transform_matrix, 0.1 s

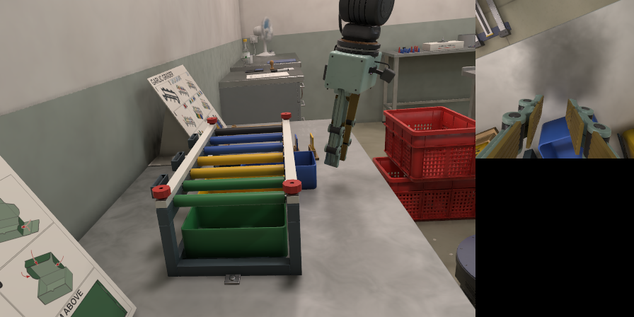R 779 424 70, 17 -9 -98, 48 88 0, 39. Base. Camera 903 1301 372, 13 -94 -32, -99 -10 -9
matrix: -0.863 0.477 0.167 0.779 0.469 0.879 -0.086 0.424 -0.188 0.004 -0.982 0.070; gripper: 0.039
base: 0.000 0.000 0.000

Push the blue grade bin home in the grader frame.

matrix: -0.916 0.312 0.251 0.775 0.301 0.950 -0.080 0.424 -0.264 0.002 -0.965 0.060; gripper: 0.041
